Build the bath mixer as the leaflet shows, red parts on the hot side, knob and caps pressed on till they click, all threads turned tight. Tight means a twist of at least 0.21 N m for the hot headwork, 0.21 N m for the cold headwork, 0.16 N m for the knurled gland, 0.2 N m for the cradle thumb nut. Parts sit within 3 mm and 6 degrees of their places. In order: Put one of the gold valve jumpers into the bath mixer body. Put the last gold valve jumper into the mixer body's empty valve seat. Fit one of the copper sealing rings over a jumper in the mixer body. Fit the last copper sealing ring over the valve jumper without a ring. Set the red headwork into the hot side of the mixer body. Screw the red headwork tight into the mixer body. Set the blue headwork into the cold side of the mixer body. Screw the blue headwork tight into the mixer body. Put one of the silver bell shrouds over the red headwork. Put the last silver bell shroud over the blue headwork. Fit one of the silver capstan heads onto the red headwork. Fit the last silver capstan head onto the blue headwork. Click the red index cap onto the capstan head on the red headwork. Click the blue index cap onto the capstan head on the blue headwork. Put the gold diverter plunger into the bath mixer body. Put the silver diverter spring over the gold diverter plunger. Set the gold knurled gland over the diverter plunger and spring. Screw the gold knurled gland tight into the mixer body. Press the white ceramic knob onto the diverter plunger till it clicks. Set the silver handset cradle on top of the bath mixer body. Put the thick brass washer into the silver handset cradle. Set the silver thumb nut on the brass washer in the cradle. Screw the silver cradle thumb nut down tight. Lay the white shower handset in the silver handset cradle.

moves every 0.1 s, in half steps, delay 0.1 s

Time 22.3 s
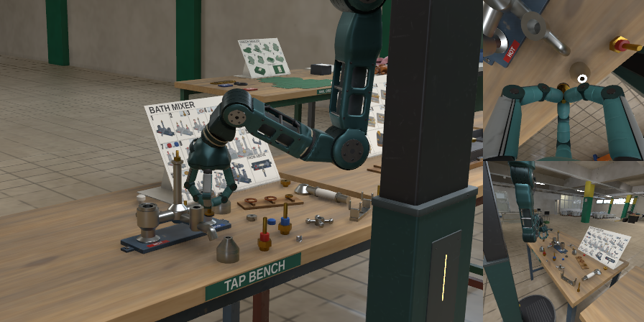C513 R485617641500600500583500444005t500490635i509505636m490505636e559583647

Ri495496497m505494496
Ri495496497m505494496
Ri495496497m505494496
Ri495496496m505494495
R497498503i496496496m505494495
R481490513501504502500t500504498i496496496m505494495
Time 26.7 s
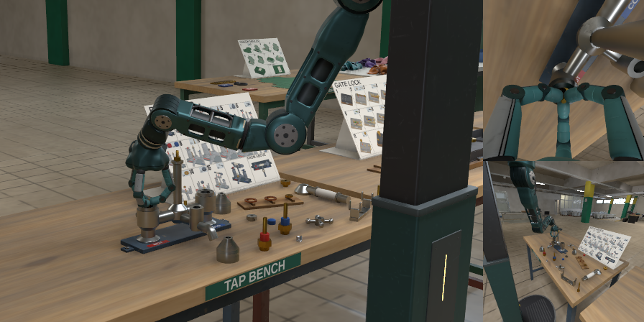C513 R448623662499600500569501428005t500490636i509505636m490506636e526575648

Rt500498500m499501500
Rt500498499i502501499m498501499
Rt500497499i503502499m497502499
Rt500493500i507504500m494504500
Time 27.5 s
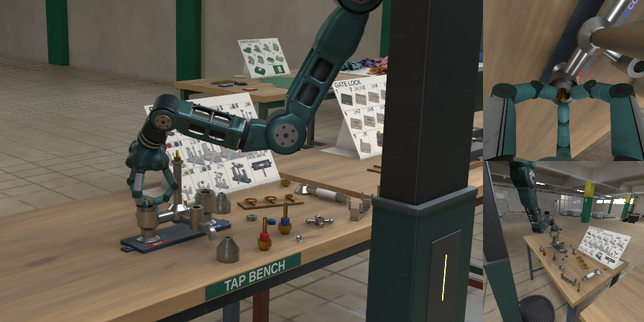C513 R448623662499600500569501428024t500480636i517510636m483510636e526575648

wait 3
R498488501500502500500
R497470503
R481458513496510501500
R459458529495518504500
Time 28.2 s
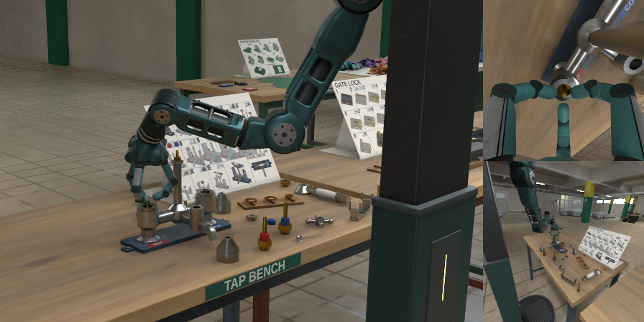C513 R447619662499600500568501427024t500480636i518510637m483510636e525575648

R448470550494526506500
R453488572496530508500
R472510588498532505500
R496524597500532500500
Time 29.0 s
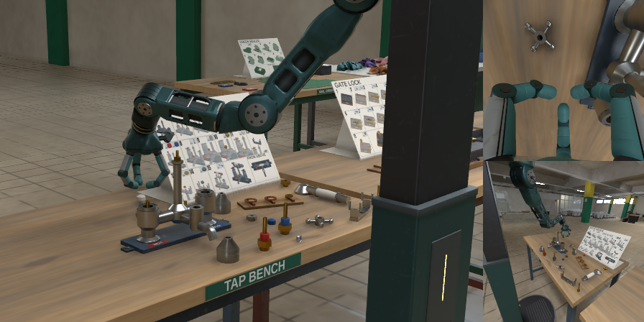C513 R441622694496600497532499405024t500480636i518510637m483510636e513566660

R551540584503530497500
R556538582503530497500
R563538577501528497500
R568536574501528497500
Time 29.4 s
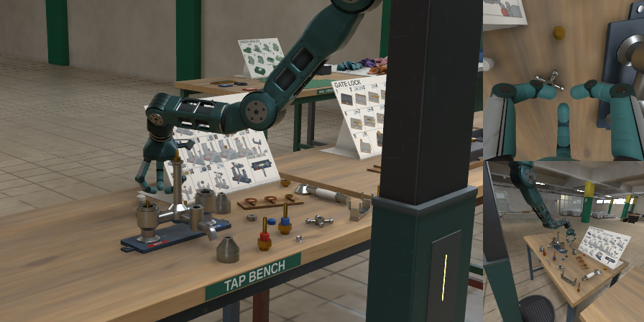C513 R452630712498600499510499401024t500480636i518510637m483510636e515566667

R566532562501526497500
R558526545501520497500
R539518527501512497500
hold
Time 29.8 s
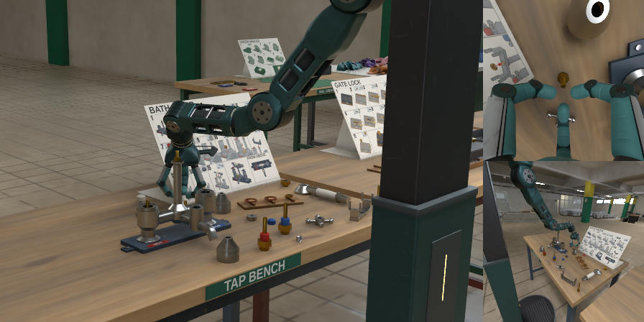C513 R465637724500600499494499400024t500480636i518510637m483510636e519567673

R503500501502502499500
hold
hold
R501506497
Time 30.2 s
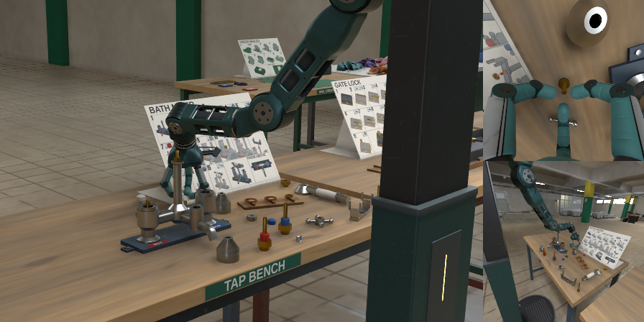C513 R466637724500600500492500400024t500480636i518510637m483510636e520568673

R501516497
R501524497
R499524498
R499518498
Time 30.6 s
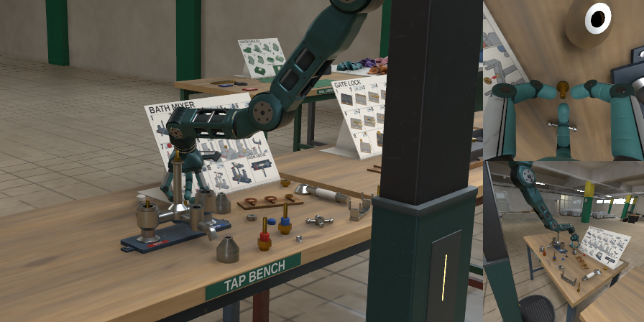C513 R466641724500600500492500400024t500480636i518510637m483510636e520568673

hold
hold
hold
hold
Rt500504500i497498500m503498500
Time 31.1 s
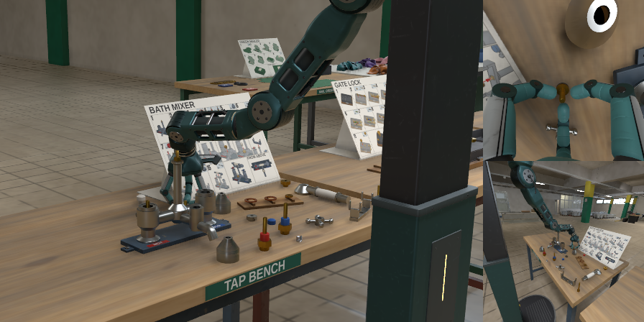C513 R466642724500600500492500400024t500480636i518510637m483510636e519567673

Rt500506500i496497500m504498500
Rm504498500
Rt500504500i495497500m504498500
Rt500504500i495497500m504498500
Rt500504500m504498500
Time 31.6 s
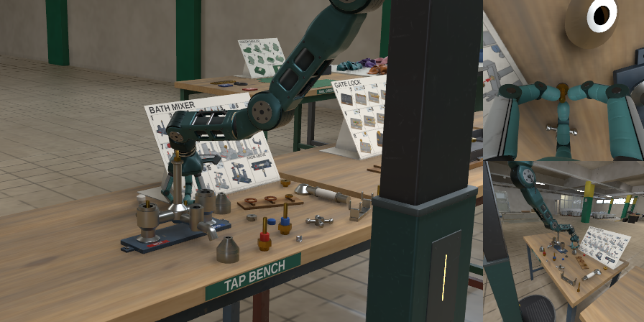C513 R466642724500600500492500400014t500486636i513508637m487508636e519567673

Rt500504500i495497500m504498500
Rt500499500i495497500m501500500
Ri498499500
Rt500502498i498499497m503498497
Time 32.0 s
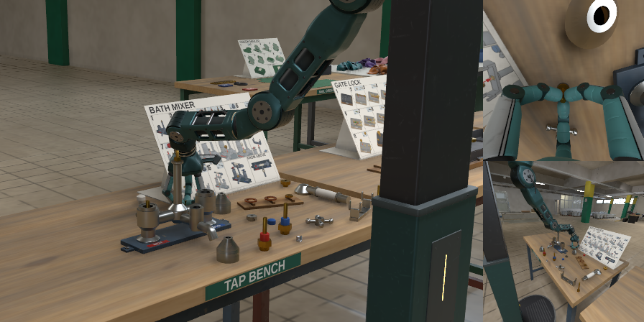C513 R466642724500600500492500400006t500489637i509505637m489506637e519567673

Rt500506497i496498496m506496496
hold
Rt500504498
hold
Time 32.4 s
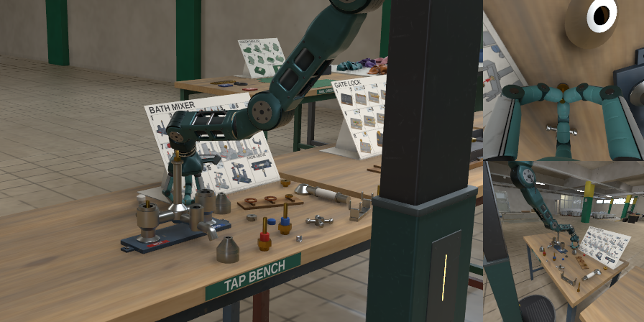C513 R466642724500600500492500400005t500489636i508504636m490506636e519567673

hold
R501476497
R504450492500504500500
R515432469499506498500
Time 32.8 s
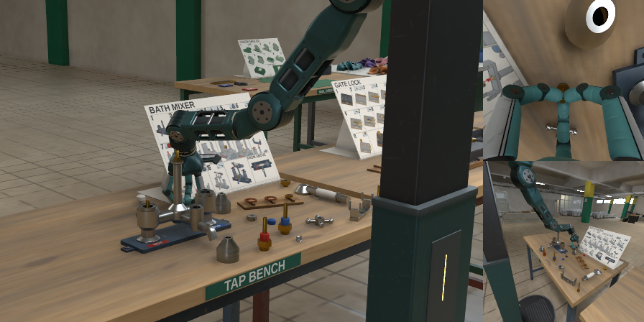C513 R466641724500600500492500400005t500489636i508504636m490506637e520568673

R528428446497508497500i496498497m506496496
R537428430497508497500t500504497i495497496m506495495
R539434423499508498500t500505497m507495495
R541444418500508500500m507495495
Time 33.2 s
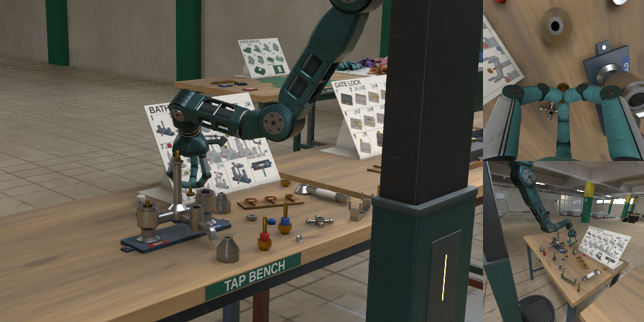C513 R471626714501600499487499401005t500489636i508504636m490506636e527573666

R540454416500506500500m507495495
R536474426m506495495
R526494440499502498500
R514504468
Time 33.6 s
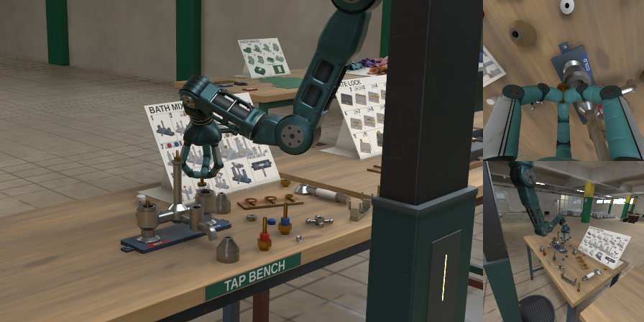C513 R479616698500600501483500401004t500489636i508504636m490506636e535578658

R502502489498502501500t500504498i496497497m505495496
Rt500503498i497498498m504496497
Rm504496497
R501502502m504496497
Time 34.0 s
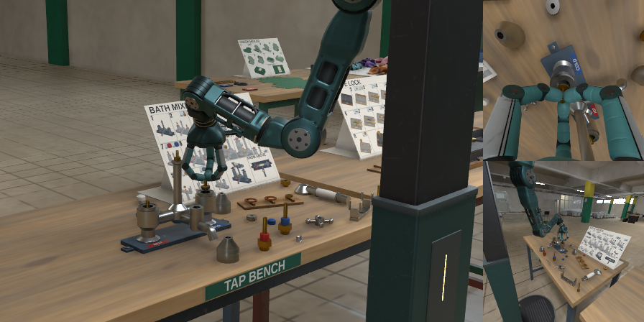C513 R481616693500600500482500402004t500489636i508504636m490506636e537579656

R502506499502500499500m504496497
R501508496m504496497
R499510496503500501500i497498498m504496497
R500510500m504496496
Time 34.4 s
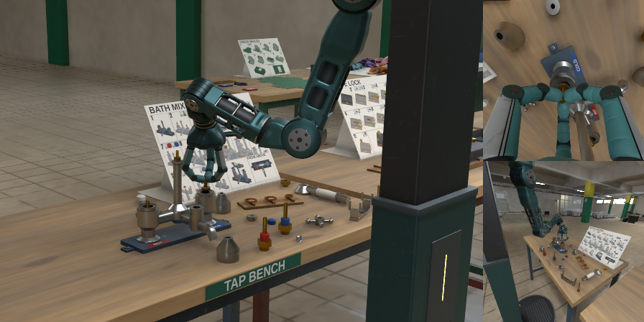C513 R481617693500600501482501402005t500489636i508504636m490506636e538579656

R500510500m504496496
R500508500m504495496
R500506500m504495497
Rm504495497
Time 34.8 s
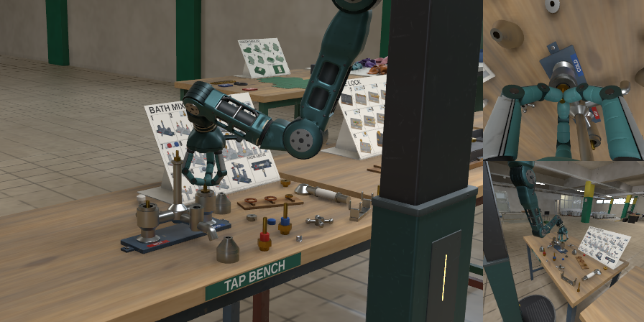C513 R481619693499600501482501402005t500489636i508504636m490506636e538579655

Ri498498498m504495497
Rm504495496
Rm504495496
R500508500m504495496
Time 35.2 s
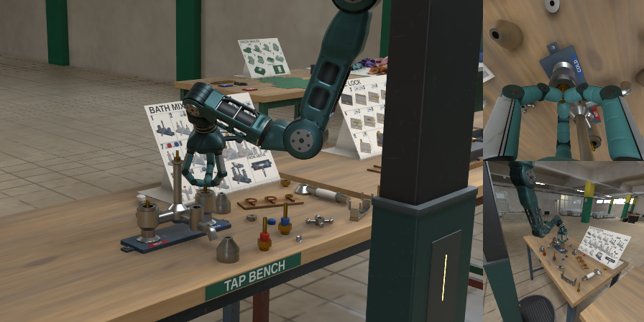C513 R481620693499600501482501402005t500489636i508505636m490506636e538579655

R500516500t500504497m504495496
R500520500m504495496
R500518500m504495496
Rm504495496
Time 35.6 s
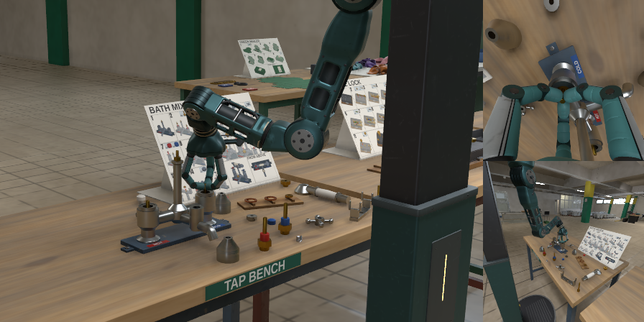C513 R481622693500600501482501402005t500489636i508505636m490506636e539580655

Rm504495496
Rm504495497
Rm504495497
Rt500503499i498499499m503496498
Rt500501499i499499499m501499499
Rt500499500i501500500m499500500
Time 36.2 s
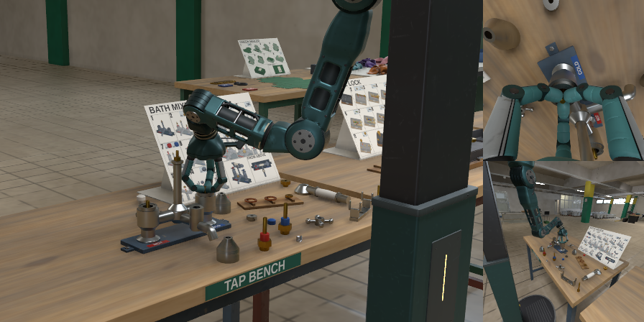C513 R481624693499600501482501402005t500489636i508505636m490506636e539580655

Rt500499500i501501500m499501500
Rt500498500i502501500m498501500
Rt500497500i503501500m498501500
Rt500494500i506504500m495503500
Rt500489500i511506500m491505500
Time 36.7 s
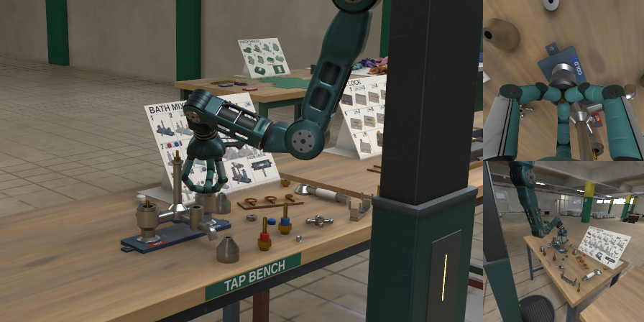C513 R481624693499600501482501402011t500486636i510506636m487507636e539580655

Rt500485500i514508500m487508500
Rt500487500i515508500m486508500
Ri510505500m488507500
Ri504502500m495503500
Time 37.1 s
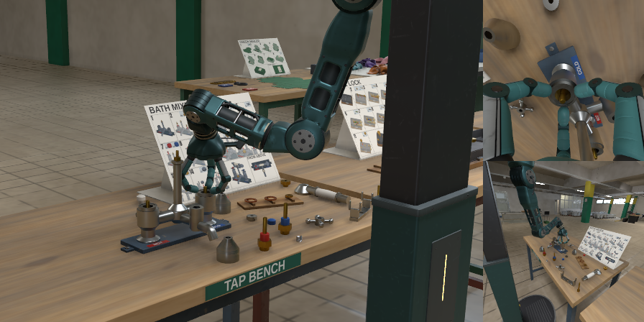C513 R481624693499600501482501402042t500471636i525514636m474515636e539580655

Rm500500501
Rm503498500
R500498500
R501482504
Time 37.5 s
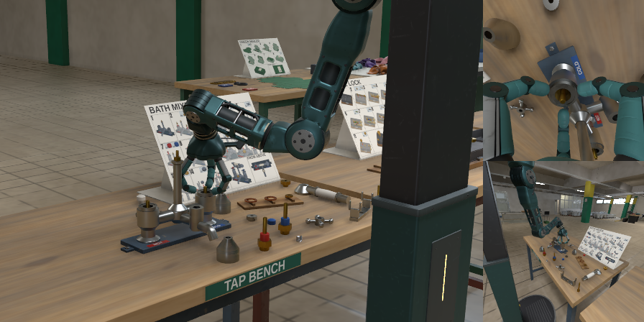C513 R481624693499600501482501402046t500469636i527515636m472516637e539580655

R504466511501500502500
R513470538498502505500
R527486565496502508500
R542502585494502508500
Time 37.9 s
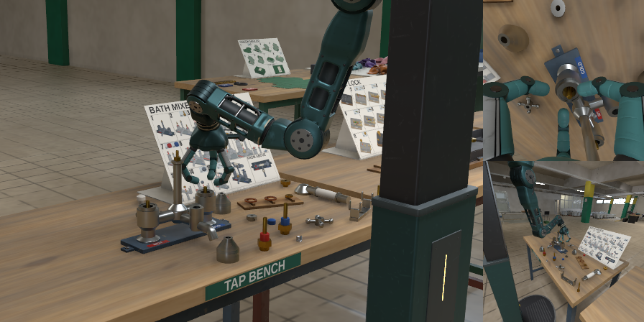C513 R482619698497600500481500402045t500469636i527515636m473515636e539580656

R553514591493502509500
R562522593493502511500
R565528588493502511500
R569532582494502513500
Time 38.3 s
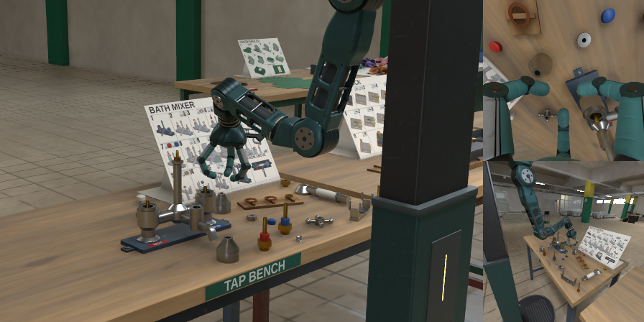C513 R494622717490599495480493402045t500469636i527515636m473515636e544580661

R572534579494500513500
R575538575495500515500
R576542573496500514500
R577548568498498513500
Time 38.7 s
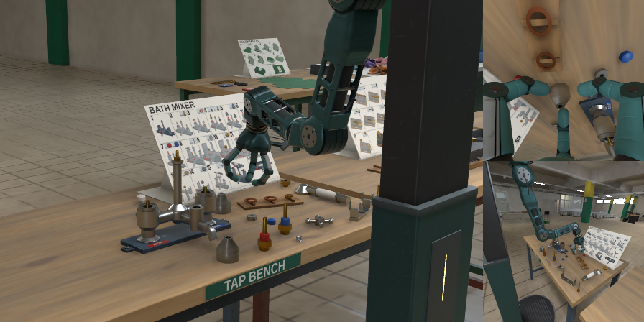C513 R508629733480597489481485403045t500469636i527515636m474515636e550580666

R574550561500498513500
R563548548502498512500
R547542532503498509500
R525526517
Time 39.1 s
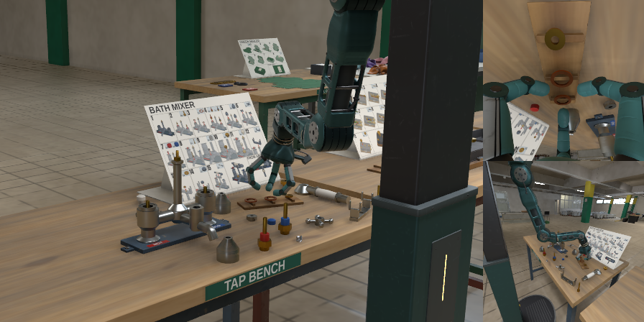C513 R523639745471595488484483403045t500469636i527515636m474515636e555580671

hold
R500500500
hold
R500500500
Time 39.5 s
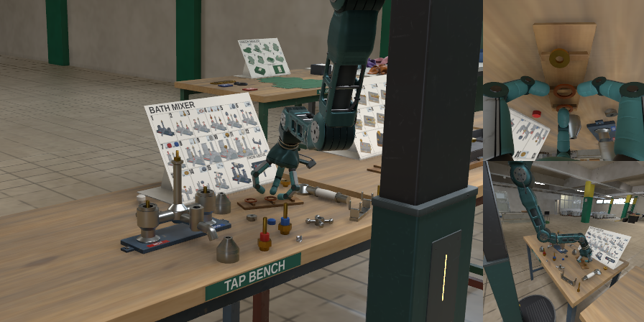C513 R525642746470595489485484403045t500469636i527515636m474515636e556579672

R500500500502500493500
R500498500504500488500
R497496497506500481500
R497498497508500476500
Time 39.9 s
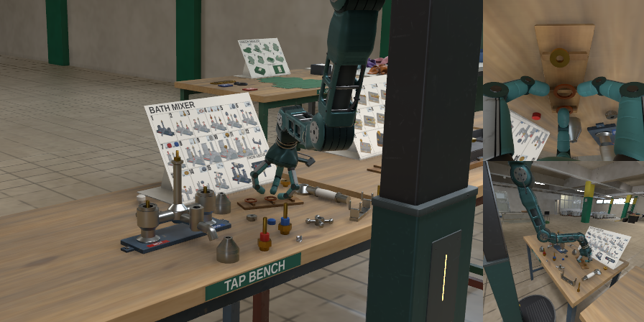C513 R525641746476597491484487402045t500469636i527515636m474515636e555579671

R496498495510500473500
R497498497510500473500
R499498496509500478500
R499498498507500483500
